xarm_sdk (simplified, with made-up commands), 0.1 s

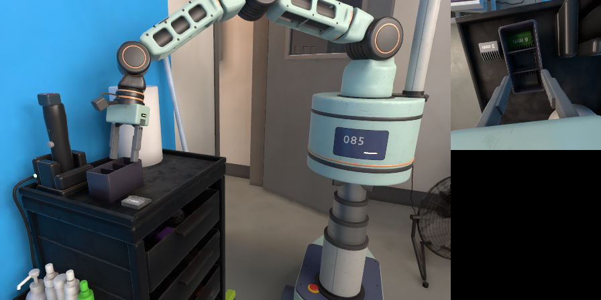R 612 -503 915, 29 2 -96, 7 -100 0, 50. Camera 1072 -26 1118, -87 -41 -28, -42 91 0
arm.set_servo_cartesian([611.9, -502.9, 915.5, 180.0, -17.0, 3.7])
arm.set_gripper_position(529)

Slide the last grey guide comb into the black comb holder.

arm.set_servo_cartesian([614.5, -498.7, 925.9, 180.0, -17.3, 3.5])
arm.set_gripper_position(593)
